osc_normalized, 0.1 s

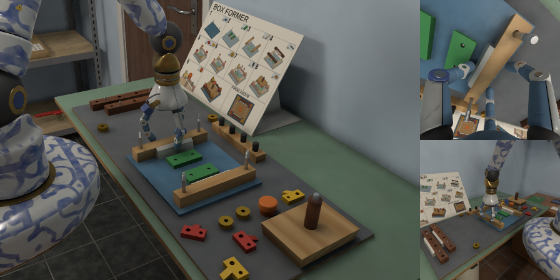R 441 95 55, 1 0 -100, -1 100 0, 63, tips 0 -40 147, 34 20 146, -34 20 146. Base. Camera 1 -744 609, 48 71 -51, 84 -54 3

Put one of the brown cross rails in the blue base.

[0.005, 0.051, 0.064, 0.004, 0.005, -0.128, 0.11, 0.000, 0.000, 0.000, 0.000, 0.000, 0.000, 0.000, 0.000, 0.000, 0.000, 0.000, 0.000]
